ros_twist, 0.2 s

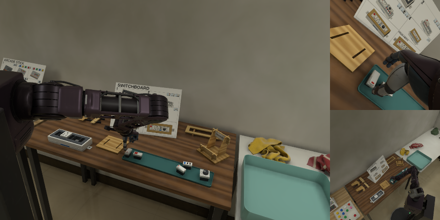R 405 -364 75, 0 0 -100, 92 -39 0, 61, tips 13 2 104, 20 76 105, 6 76 105, -8 34 55, -18 33 50. Base. Camera -510 -399 722, 89 -13 -44, -11 -99 7

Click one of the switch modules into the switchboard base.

twist: {linear: {x: 0.002, y: -0.002, z: -0.075}, angular: {x: 0.00, y: 0.00, z: 0.00}}
gripper: {position: 0.057}
thumb: {thumb_x: 0.000, thumb_y: 0.005, thumb_z: 0.000}
index: {index_x: 0.000, index_y: -0.001, index_z: 0.000}
middle: {middle_x: 0.000, middle_y: -0.006, middle_z: 0.000}
ring: {ring_x: 0.000, ring_y: 0.005, ring_z: -0.001}
little: {little_x: 0.000, little_y: 0.000, little_z: 0.000}
cmd_vel: {linear: {x: 0.000, y: 0.000}, angular: {z: 0.00}}
